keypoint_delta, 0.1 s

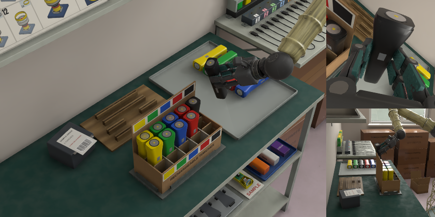R 184 1082 1292, -70 55 45, 40 -22 89, 39. Base. Camera 2108, -1 69 72, 100 1 0

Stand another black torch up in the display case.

R499509439488462530498475513 B500500500
